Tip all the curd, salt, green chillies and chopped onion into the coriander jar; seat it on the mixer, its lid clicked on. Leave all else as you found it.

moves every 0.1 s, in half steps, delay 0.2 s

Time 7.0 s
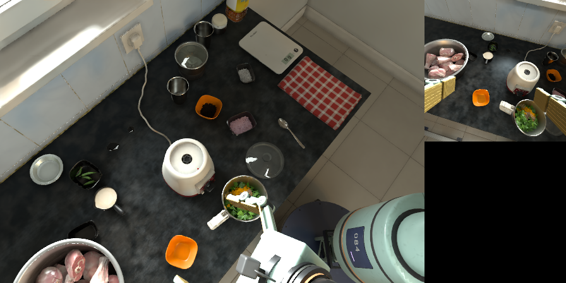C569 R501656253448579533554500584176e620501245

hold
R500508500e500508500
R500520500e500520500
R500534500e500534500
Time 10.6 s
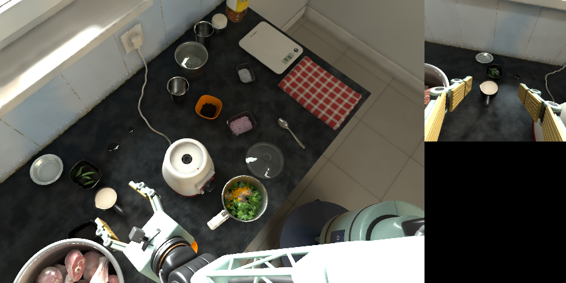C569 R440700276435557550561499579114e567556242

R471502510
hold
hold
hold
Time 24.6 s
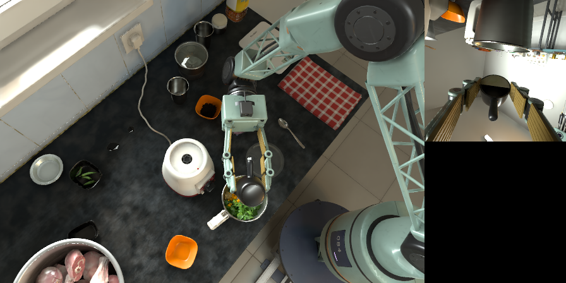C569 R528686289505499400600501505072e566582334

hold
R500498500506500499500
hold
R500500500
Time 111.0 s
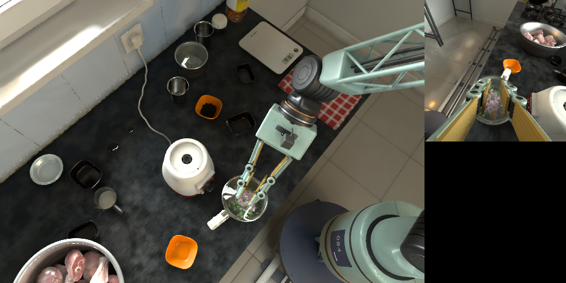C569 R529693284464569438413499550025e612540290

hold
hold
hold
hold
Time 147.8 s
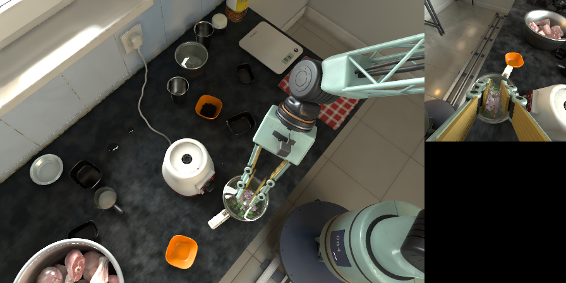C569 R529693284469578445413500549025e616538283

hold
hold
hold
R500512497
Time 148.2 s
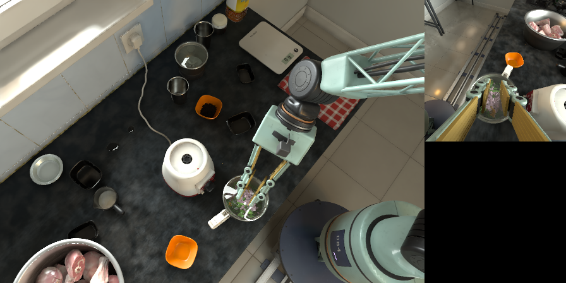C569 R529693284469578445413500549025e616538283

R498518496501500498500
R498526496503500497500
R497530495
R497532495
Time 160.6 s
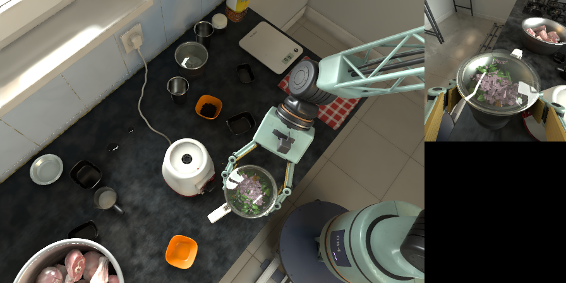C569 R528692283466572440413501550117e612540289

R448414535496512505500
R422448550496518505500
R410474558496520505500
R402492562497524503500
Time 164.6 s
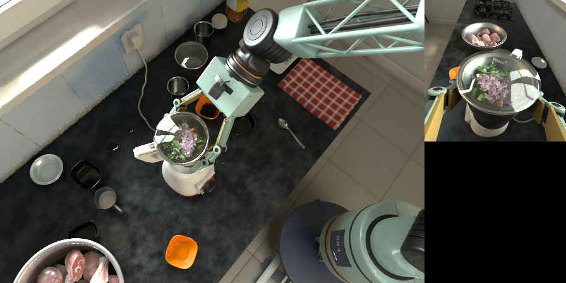C569 R484677310446571454436500576117e603543292

hold
hold
hold
hold
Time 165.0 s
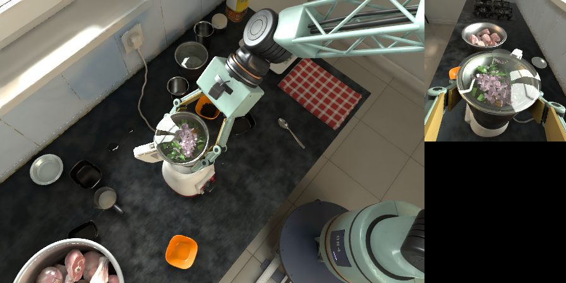C569 R484677310446571454436500576117e603543292

hold
hold
hold
hold
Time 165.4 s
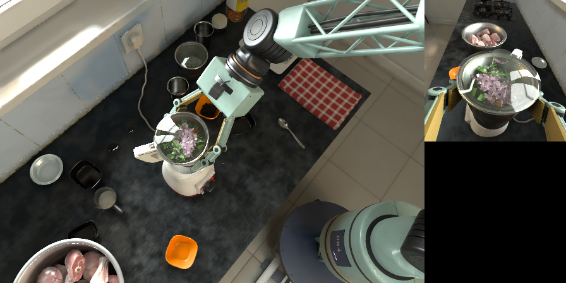C569 R484677310446571454436500576117e603543292

hold
hold
hold
hold
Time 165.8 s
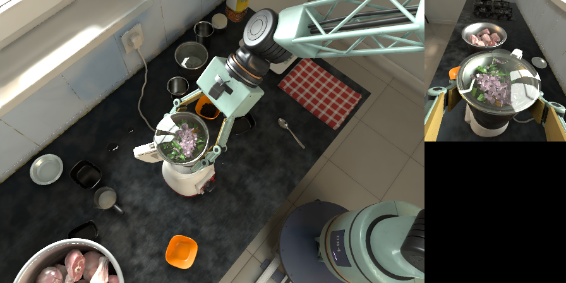C569 R484677310446571454436500576117e603543292

R498498496
R495502493
R494502492
R494502492
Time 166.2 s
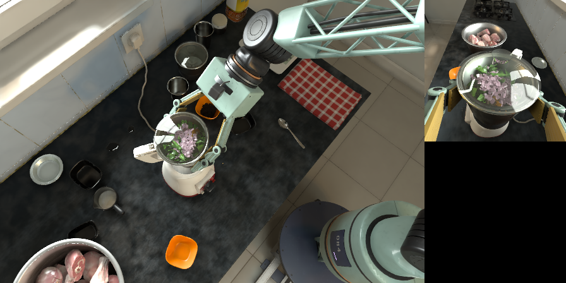C569 R484677310446571454436500576117e603543292

R494502492
R494502492
R497502495
R498504496
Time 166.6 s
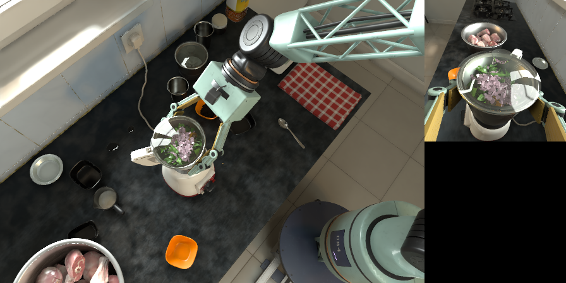C569 R482678308446571454436500576117e602544292

R498508496
R500508497
R500508500
R502506501
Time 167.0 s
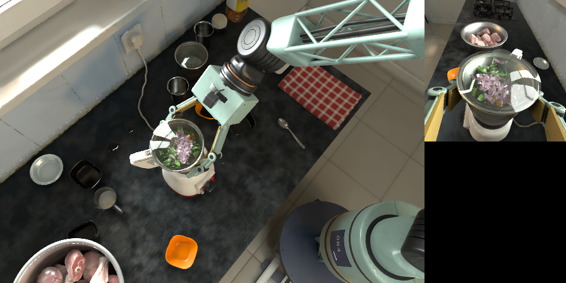C569 R482680307446571454435500576117e600544292

R502508501499500502500
R505506504497500503500
R508504506498500506500
R509502508496500505500
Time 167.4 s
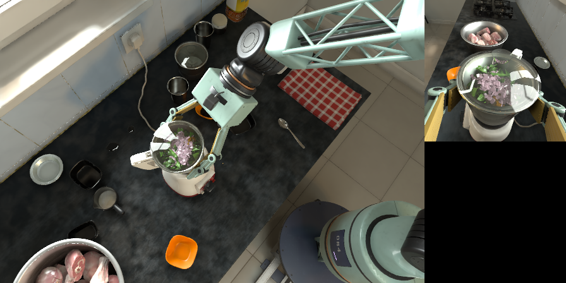C569 R482682307446570454435500576117e599545293

R509502508497500503500
R509506508497500500500
R500498500500500500500
hold
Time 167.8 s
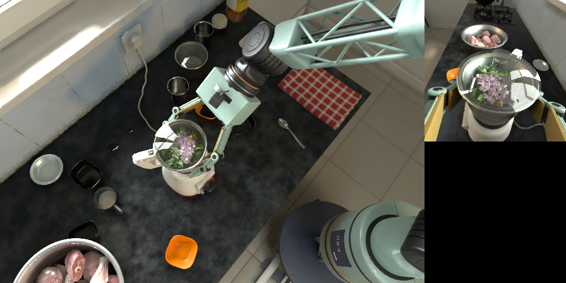C569 R483683308443567452435500576117e599546295

hold
hold
hold
hold
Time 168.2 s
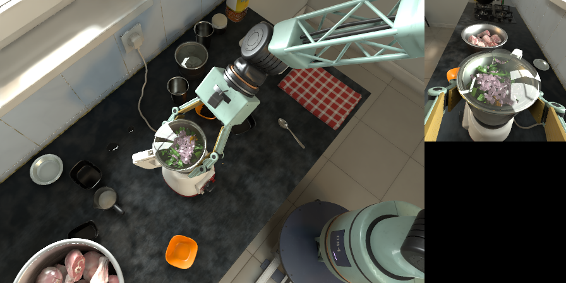C569 R483683308444567452435500576117e599546295

hold
R500500500
R498498499499502502500
R497496497
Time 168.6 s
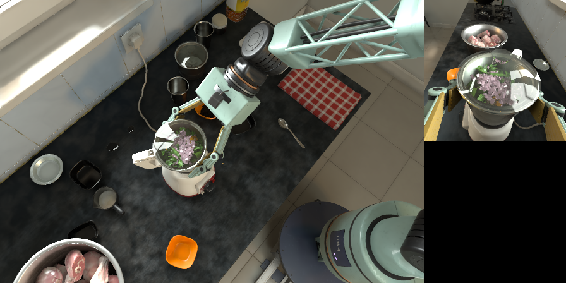C569 R483683308444567452435500576117e599546295

R497496497
R498498499497500503500
R503500503494500508500
R508502506491500511500
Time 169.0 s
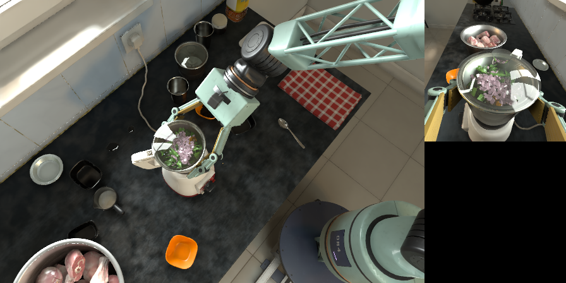C569 R482683307443567452436500577117e599546295

R509504508491500511500
R508504506492498509500
R506504505493498505500
R503504505496500502500
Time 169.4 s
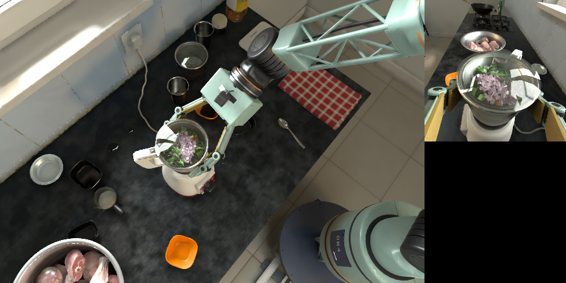C569 R483684308438559449436500577117e598547299

R503504503500500500500
hold
hold
R500504497501500498540
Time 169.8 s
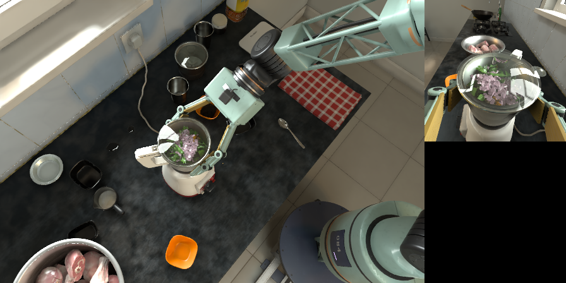C569 R484684309437556447436501577117e597549303

R503502500501500498540
R512490507503500497540
R525470520504500495533
R538452532505500494500
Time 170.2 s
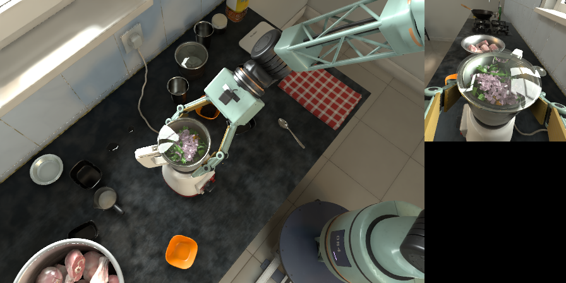C569 R484684309437556447436501577133e597549303

R548442540506498492500
R554434545508498491500
R554434545508500491500
R552438543508500491500
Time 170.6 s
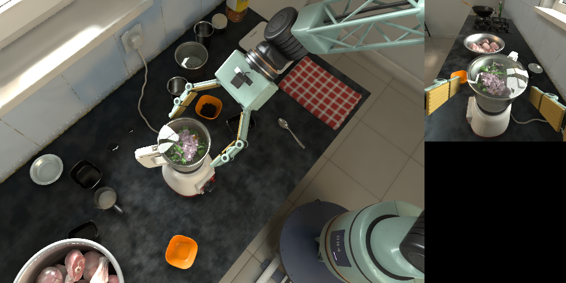C569 R492674316439561449436500577160e605545299

R548442540505500491500
R537454531504500493500
R525470520504498495500
R509486510
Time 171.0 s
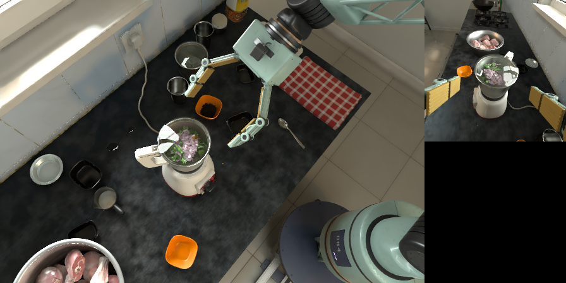C569 R503661325442567453437500577160e617540293

hold
R500500500
hold
hold
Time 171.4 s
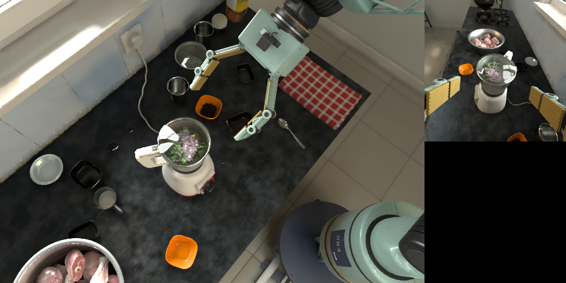C569 R505658327444568453436500577160e619539292

hold
hold
hold
hold
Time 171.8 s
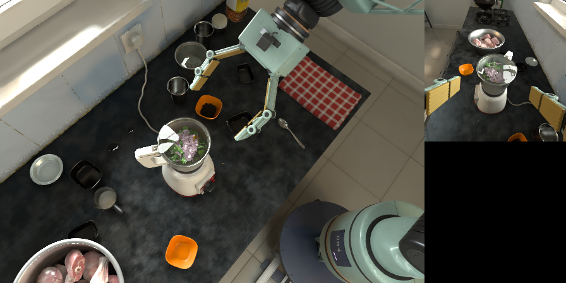C569 R505658327444568453436500577160e619539292

hold
hold
hold
hold
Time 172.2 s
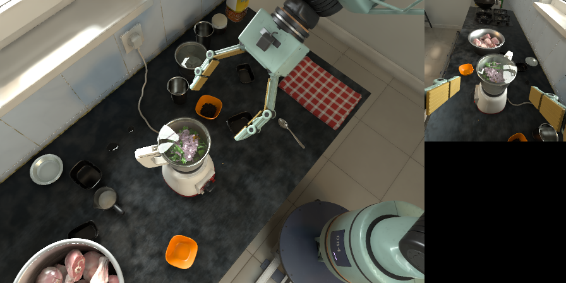C569 R505658327444568453436500577160e619539292

hold
hold
hold
hold
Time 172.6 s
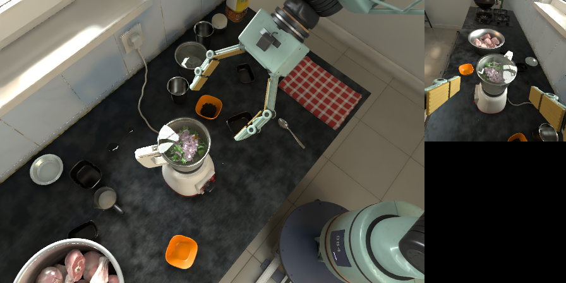C569 R505658327444568453436500577160e619539292

hold
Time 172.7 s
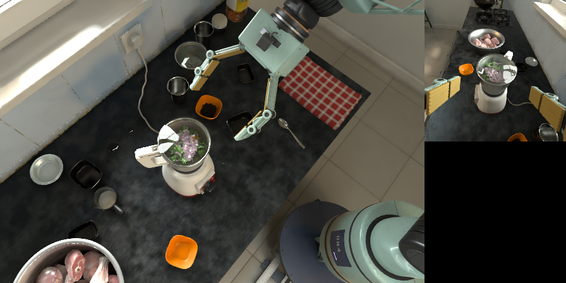C569 R505658327444568453436500577160e619539292

hold
hold
hold
hold
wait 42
done
